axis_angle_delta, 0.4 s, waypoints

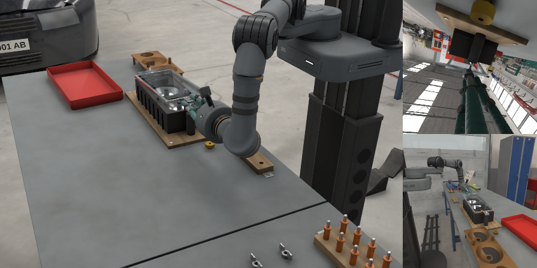R 477 -8 124, 0 -100 -9, 50 8 -86, 21. Base. Camera 946 1074 667, -37 -80 -48, -91 42 0

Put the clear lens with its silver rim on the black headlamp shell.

position: -0.1 0.0 -0.2; rotation: -0.99 0.08 0.13 0.4; gripper: 2.1
base: 0.0 0.0 0.0
